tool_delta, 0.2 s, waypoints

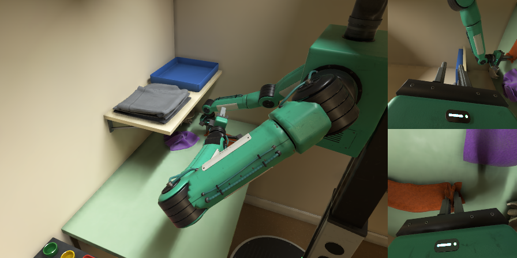R 116 936 1336, 6 99 13, -93 0 37, 9. L 134 567 958, 21 -14 97, -15 97 18, 30. Base. Camera 953, 1 56 83, 100 -2 0

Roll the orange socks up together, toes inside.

R500498506500500500499 L521546487488514550500 B500500500
